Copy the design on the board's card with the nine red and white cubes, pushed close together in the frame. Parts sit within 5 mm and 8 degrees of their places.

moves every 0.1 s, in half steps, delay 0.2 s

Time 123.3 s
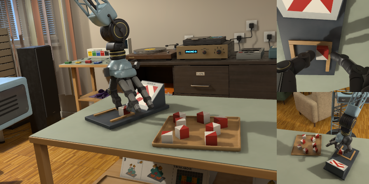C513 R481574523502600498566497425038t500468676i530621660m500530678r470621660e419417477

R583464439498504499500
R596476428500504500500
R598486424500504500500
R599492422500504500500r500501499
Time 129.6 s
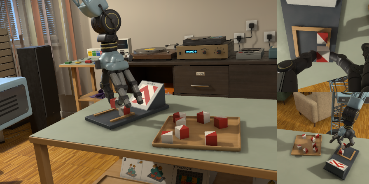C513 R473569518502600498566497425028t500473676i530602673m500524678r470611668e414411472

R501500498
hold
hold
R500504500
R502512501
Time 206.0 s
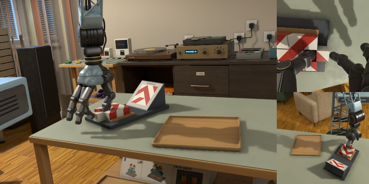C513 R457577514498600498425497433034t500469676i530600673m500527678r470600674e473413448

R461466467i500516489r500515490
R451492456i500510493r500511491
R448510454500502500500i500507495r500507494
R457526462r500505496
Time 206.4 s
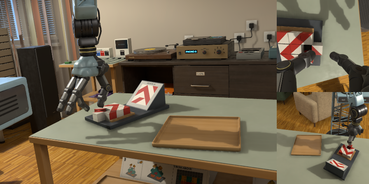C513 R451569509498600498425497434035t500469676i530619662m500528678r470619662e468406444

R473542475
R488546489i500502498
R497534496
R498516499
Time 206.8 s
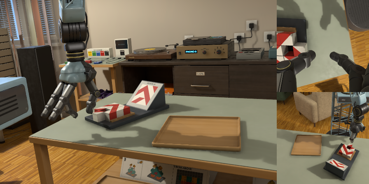C513 R444575503498600498425497434035t500469676i530622659m500528678r470624658e464407449

hold
hold
hold
R506500506
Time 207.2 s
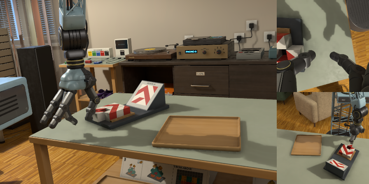C513 R444578502498600498425497434035t500469676i530623659m500528678r470625657e464408450

R512500511
R515500513499500502500
R517498514
R519498515
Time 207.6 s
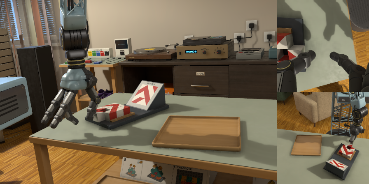C513 R445578504498600498425497434035t500469676i530623659m500528678r470625657e466410450

R518500517
R518500517
R516500516
R512500511
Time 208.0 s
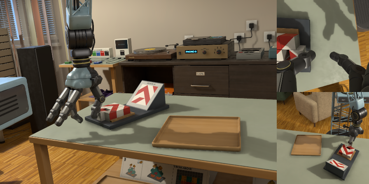C513 R449578507497600497425496434035t500469676i530623659m500528678r470625657e469411450

hold
R499496497
R493494492
R492494493
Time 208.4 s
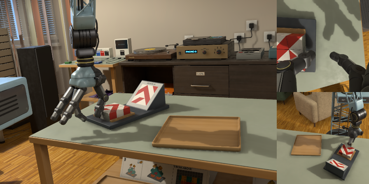C513 R451578509497600497425496434035t500469676i530623659m500528678r470625657e470412450

hold
hold
hold
R496486495t500496500m500504500
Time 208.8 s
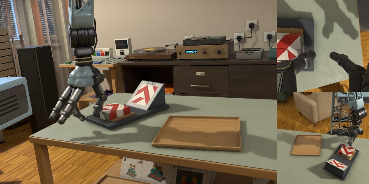C513 R450577508497600497425496434035t500469676i530623659m500528678r470625657e469411449

R491466492t500493500m500507500
R490440490t500490500m500510500
R491420492t500489500m500511500
R496402495t500488500m500512500
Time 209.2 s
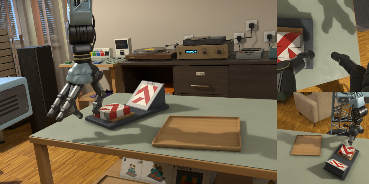C513 R448571507497600498425496434047t500464676i530623659m500534678r470625657e467407445

R497392498t500489500m500511500
R498400499
R500418500
R502444501
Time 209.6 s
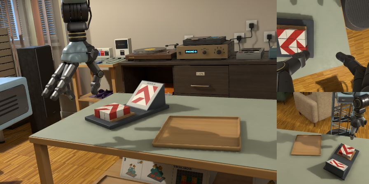C513 R447551506497600498425497434072t500452676i530623659m500547678r470625657e463396432

R502464501
R502482501
hold
hold
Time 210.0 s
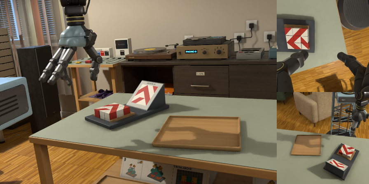C513 R448543506497600498425496434074t500450676i530623659m500548678r470625657e461392426

hold
hold
hold
hold
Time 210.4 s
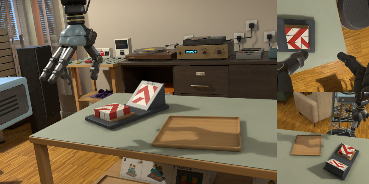C513 R448543506497600497425496434074t500450676i530623659m500548678r470625657e461392426

hold
hold
hold
hold
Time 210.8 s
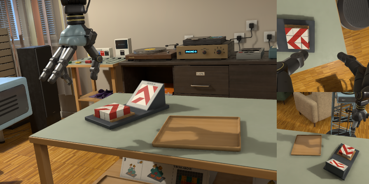C513 R448543506497600497425496434074t500450676i530623659m500548678r470625657e461392426

done
